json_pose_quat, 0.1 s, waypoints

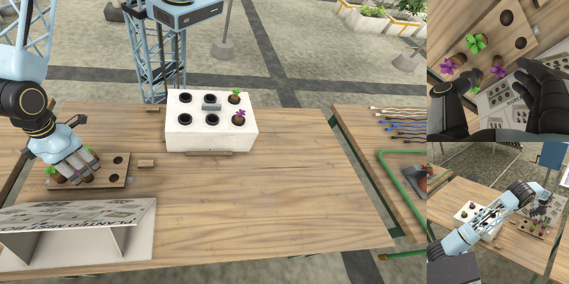R 382 -768 118, 2 1 -100, 100 7 2, 69, tips 0 -47 176, 30 45 178, 0 45 178, -30 45 178. Camera 859 -771 716, -30 51 -81, 77 63 12
{"arm": {"position": [0.382, -0.768, 0.118], "rotation": [0.005, 0.680, 0.733, 0.011], "gripper": 0.069, "thumb": [0.000, -0.047, 0.176], "index": [0.030, 0.045, 0.178], "middle": [0.000, 0.045, 0.178], "ring": [-0.030, 0.045, 0.178]}}

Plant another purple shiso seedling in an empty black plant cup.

{"arm": {"position": [0.382, -0.766, 0.099], "gripper": 0.056, "thumb": [0.000, -0.040, 0.176], "index": [0.030, 0.038, 0.177], "middle": [0.000, 0.038, 0.178], "ring": [-0.030, 0.039, 0.178]}}
